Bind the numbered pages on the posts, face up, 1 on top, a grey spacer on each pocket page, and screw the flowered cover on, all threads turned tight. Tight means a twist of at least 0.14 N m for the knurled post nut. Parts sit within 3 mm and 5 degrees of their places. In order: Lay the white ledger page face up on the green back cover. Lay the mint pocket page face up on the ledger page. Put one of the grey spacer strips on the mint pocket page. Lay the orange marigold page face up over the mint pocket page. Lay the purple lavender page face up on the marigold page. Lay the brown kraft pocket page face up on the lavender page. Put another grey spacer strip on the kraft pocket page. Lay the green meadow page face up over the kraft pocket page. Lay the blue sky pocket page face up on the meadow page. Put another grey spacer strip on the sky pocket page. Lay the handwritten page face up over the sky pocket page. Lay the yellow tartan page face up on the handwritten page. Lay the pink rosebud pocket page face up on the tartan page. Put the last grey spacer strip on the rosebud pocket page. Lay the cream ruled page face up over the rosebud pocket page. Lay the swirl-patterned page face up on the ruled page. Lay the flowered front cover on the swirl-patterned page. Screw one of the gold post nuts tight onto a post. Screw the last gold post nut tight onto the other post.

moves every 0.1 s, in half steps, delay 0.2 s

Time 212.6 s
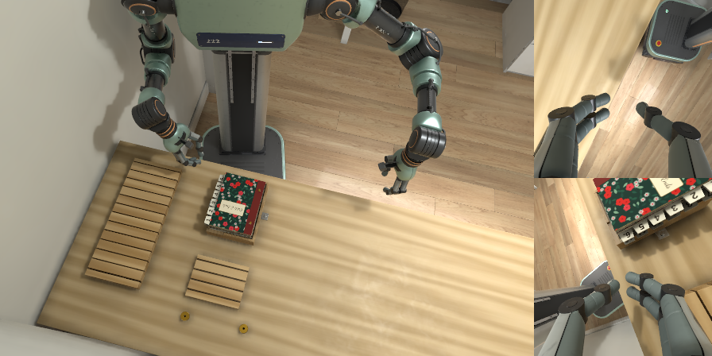C565 R460785402545589491448518416008t500487646i512512646m488512647e428754483 L606774378490599501484497599036t500527646i512475647m488474647e621719456

R494502513494490506500
hold
hold
hold
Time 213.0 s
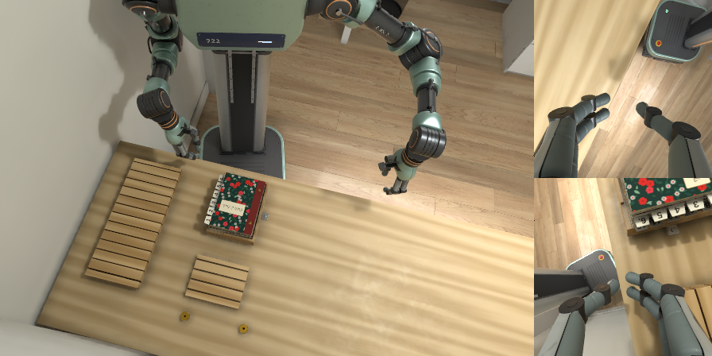C565 R457787407538592489460505408008t500487646i512512646m488512647e433751491 L606774378490599501484498599036t500527646i512475647m488474647e621720456

hold
R498500501
L497496502
hold
L497498502
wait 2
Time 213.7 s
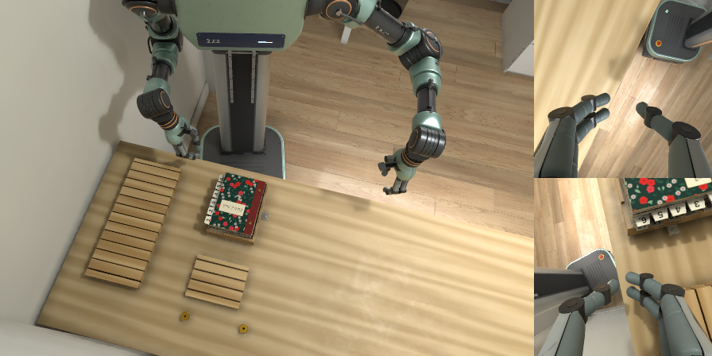C565 R457787407538592489460506408008t500487646i512512646m488512647e433751491 L605774378490599501484498599036t500527646i512475647m488474647e621720456

hold
B500501496
B499502490
B498503483
B498504476
B498505469
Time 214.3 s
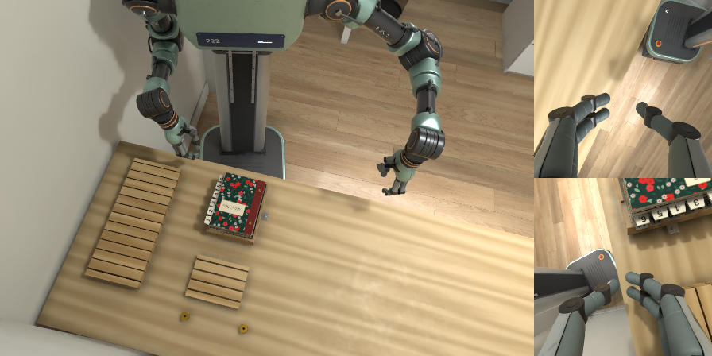C565 R457787407538592489460506409008t500487646i512512646m488512647e433751492 L605774377490599501484498599036t500527646i512475647m488474647e621720455

B497506462
R498500501 B496508456
B495509450
B495510444
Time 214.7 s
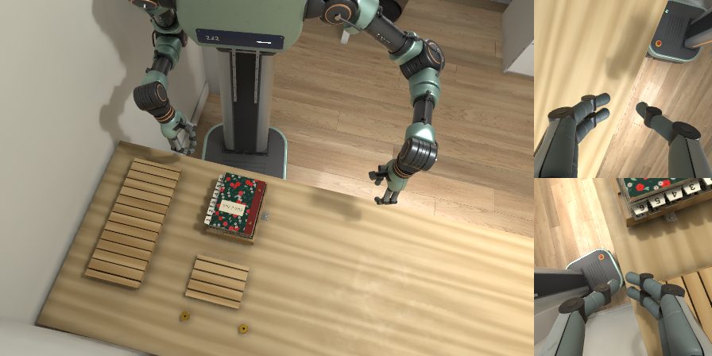C565 R454787411537592486453506412008t500487646i512512646m488512647e437751498 L599774370490599502492498600036t500527646i512475647m488474647e621720445

B495511439
B495512435
B495512430
B494513426
